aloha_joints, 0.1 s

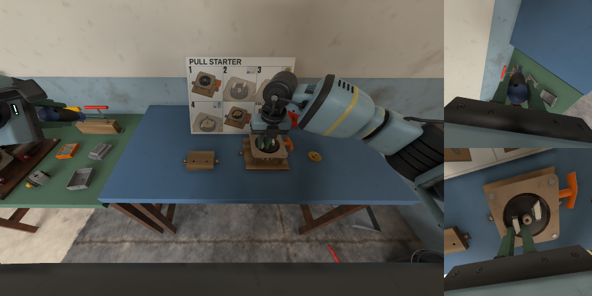R joints 109 30 -78 91 -100 97 59, 551 -148 77, 0 -1 -100, -1 -100 1, 16. L joints 143 85 -96 136 61 -76 154, 488 382 256, 75 11 -65, -64 -12 -76, 33. Torso joints 376. Base. Head 0 50. Camera 202 0 474, 64 0 -76, 0 -100 0
[2.488, 1.478, -1.670, 2.379, 1.060, -1.328, 2.690, 0.30, 1.894, 0.524, -1.367, 1.580, -1.738, 1.687, 1.037, 0.14, 0.376, 0.000, 0.000, 0.000, -0.001, 0.871]

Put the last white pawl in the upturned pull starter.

[2.488, 1.479, -1.669, 2.380, 1.059, -1.328, 2.690, 0.22, 1.901, 0.526, -1.362, 1.582, -1.731, 1.695, 1.037, 0.22, 0.376, 0.000, 0.000, 0.000, -0.001, 0.870]
